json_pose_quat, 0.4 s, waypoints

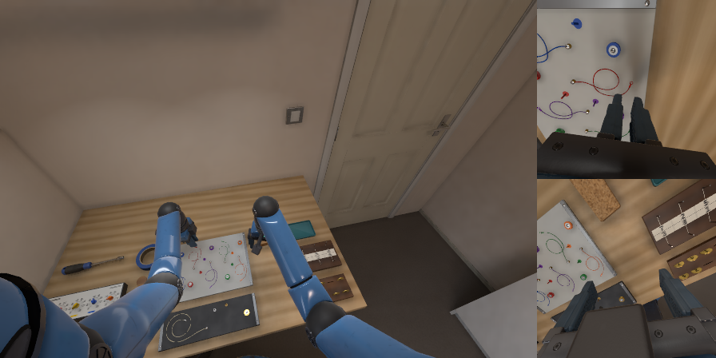R 492 67 199, 0 0 -100, 0 -100 0, 94. L 538 399 65, 2 -16 -99, 99 17 0, 16. Base. Camera 111 10 927, 70 9 -70, 13 -99 0
{"right": {"position": [0.492, 0.067, 0.199], "rotation": [0.000, 1.000, 0.000, 0.000], "gripper": 0.094}, "left": {"position": [0.538, 0.399, 0.065], "rotation": [0.059, 0.642, 0.762, -0.053], "gripper": 0.016}, "base": [0.000, 0.000, 0.000]}

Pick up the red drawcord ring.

{"left": {"position": [0.543, 0.394, 0.041], "rotation": [0.060, 0.708, 0.701, -0.064]}}
